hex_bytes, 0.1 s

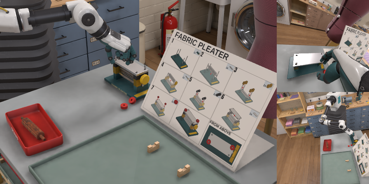R -67 644 1271, -1 98 20, 100 0 5, 38, tips 15 20 124, 24 74 126, 6 73 125, -10 40 66, -21 39 59. Base. Camera 786, 0 52 85, 100 0 0

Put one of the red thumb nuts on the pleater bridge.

76084081C79C8AD9749AE800800800800800800800800800800800800800800800800800800
